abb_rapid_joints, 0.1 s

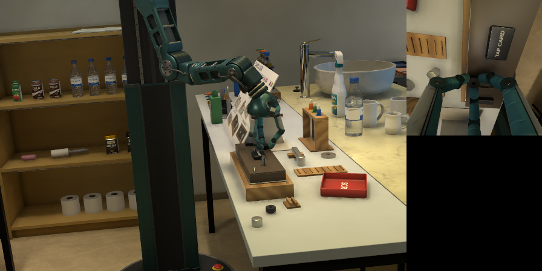R joints -44 14 84 16 -61 155, 383 327 909, -1 0 -100, -41 -91 1, 19, tips 0 -19 152, 15 9 151, -16 9 152. Torso joints 827. Base. Camera 1933 44 1373, -96 6 -26, 8 99 -7
MoveAbsJ [-43.7,14.2,83.6,16.0,-61.4,155.2], vmax, fine, tool0;
g_MoveTo 19.2;
Set_thumb [0.0,-18.5,151.6];
Set_index [14.8,8.6,151.2];
Set_middle [-15.6,9.0,151.8];
Set_torso [827.5];
Set_base [0.0,0.0,0.0];

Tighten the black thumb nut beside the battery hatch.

MoveAbsJ [-45.0,14.0,84.3,11.2,-60.4,162.2], vmax, fine, tool0;
g_MoveTo 20.0;
Set_thumb [0.0,-19.5,151.6];
Set_index [15.3,8.2,151.1];
Set_middle [-16.4,8.9,151.7];
Set_base [0.2,0.0,0.0];
